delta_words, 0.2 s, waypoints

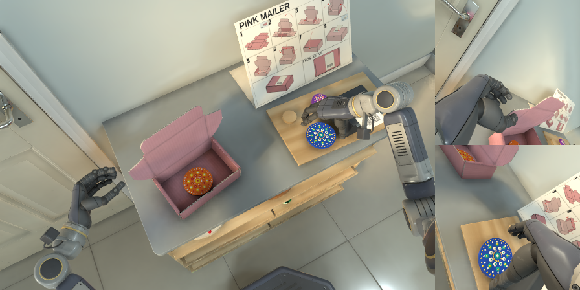R 271 849 483, 0 100 0, -89 0 45, 96, tips 15 -13 123, 21 106 124, 4 106 125, -12 107 122, -28 103 103. L -297 732 288, 78 17 60, 61 1 -79, 29, tips 15 -25 125, 21 -69 126, 4 -69 125, -13 -70 121, -28 -72 109. Base. Camera 915, -5 89 46, 100 6 0

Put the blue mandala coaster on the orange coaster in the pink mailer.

R down 5i500500500r500500500l500502500 L right 0t500500500i500500500m500500500r500500500l500500500 B500500500
